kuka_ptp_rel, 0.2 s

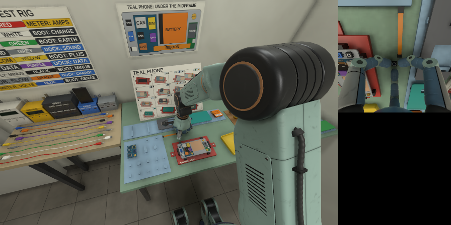R joints -3 19 108 -1 42 34, 439 28 809, -1 0 -100, 86 -50 -1, 18, tips 0 -17 133, 15 8 133, -15 9 133. Torso joints 145. Base. Head -14 46. Camera 62 190 1396, 68 -17 -72, -25 -97 0

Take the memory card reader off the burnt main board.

PTP_REL {A1 -0.08, A2 -2.77, A3 0.20, A4 -0.01, A5 2.52, A6 -3.27}
GRIP(18.1)
